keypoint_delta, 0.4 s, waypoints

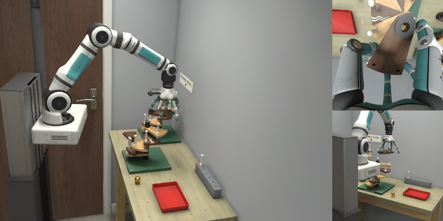R 48 703 1676, 0 100 0, 58 0 82, 76, tips 0 -45 146, 90 -29 145, 28 39 146, -27 36 146, -89 -29 145. Base. Camera 1017, 3 38 92, 100 -7 0

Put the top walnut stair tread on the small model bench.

R558485434513501510488501491t500519494i499500500m488484495r512488496l500500500 B500500500
